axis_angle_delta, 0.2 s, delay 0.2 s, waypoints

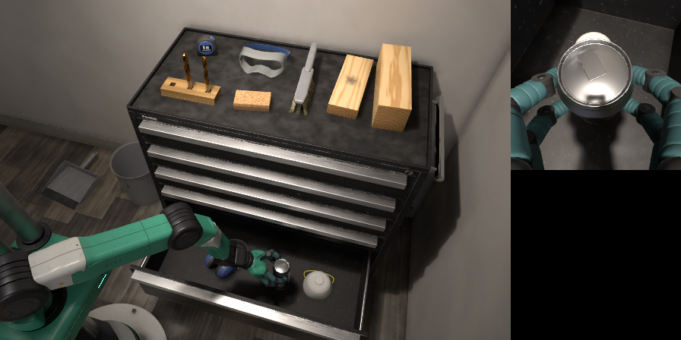R 575 431 189, 71 25 -66, 34 -94 0, 57, tips 19 -37 146, 18 36 146, -18 35 146, -18 -35 146. Camera 679 -172 1552, -19 59 -78, 96 28 -1

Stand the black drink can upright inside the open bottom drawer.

position: 0.0 0.0 -1.7; rotation: 0.39 -0.92 -0.06 0.1; gripper: 4.2; thumb: 0.0 1.7 -0.4; index: 0.0 -2.7 -0.7; middle: 0.0 -2.6 -0.7; ring: 0.0 2.5 -0.7
